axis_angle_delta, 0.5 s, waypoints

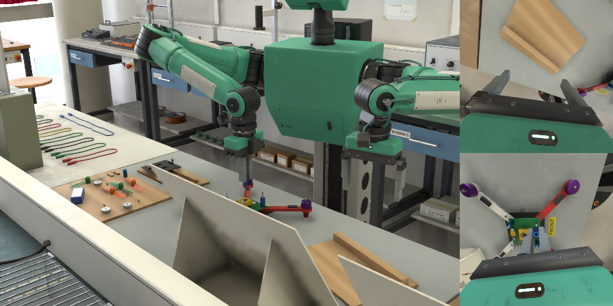R 492 -5 99, 0 0 -100, -100 10 0, 12. L 564 384 171, 0 0 -100, -3 -100 0, 110. Base. Camera 1688 825 680, -76 -56 -33, -58 81 -4

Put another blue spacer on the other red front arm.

right position: 0.0 0.0 -0.8; gripper: 0.0
left position: 0.0 0.0 0.0
